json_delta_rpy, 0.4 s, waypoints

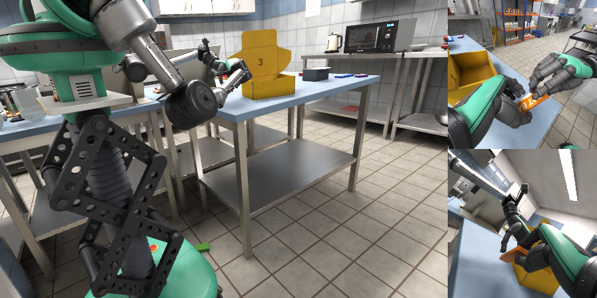R 550 10 986, 45 61 -65, 36 54 76, 7, tips 15 31 124, 22 53 126, 5 54 125, -13 47 122, -28 49 109. L 568 37 960, -38 -53 -76, -81 59 -1, 44, tips 15 -17 124, 21 -76 125, 4 -76 125, -12 -76 122, -28 -78 109. Base. Camera -149 -768 1117, 57 72 -40, 75 -65 -9

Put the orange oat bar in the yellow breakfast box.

{"right": {"position": {"x": 0.0, "y": 0.2, "z": 0.0}, "grip": 0.00, "thumb": {"thumb_x": 3.0, "thumb_y": 14.0, "thumb_z": -4.0}, "index": {"index_x": -1.9, "index_y": -9.7, "index_z": -3.9}, "middle": {"middle_x": 0.1, "middle_y": -4.9, "middle_z": -2.6}, "ring": {"ring_x": 0.0, "ring_y": -0.1, "ring_z": 0.0}, "little": {"little_x": 0.1, "little_y": 0.0, "little_z": 0.0}}, "left": {"position": {"x": 0.2, "y": 0.0, "z": 0.1}, "grip": 0.32, "thumb": {"thumb_x": 0.1, "thumb_y": -5.9, "thumb_z": 0.0}, "index": {"index_x": 0.0, "index_y": 7.2, "index_z": 0.0}, "middle": {"middle_x": 0.0, "middle_y": 8.8, "middle_z": 0.0}, "ring": {"ring_x": 0.0, "ring_y": 8.7, "ring_z": 0.0}, "little": {"little_x": 0.5, "little_y": 8.7, "little_z": 0.0}}, "base": {"forward": -0.2, "left": 0.1, "turn_left": 0.0}}
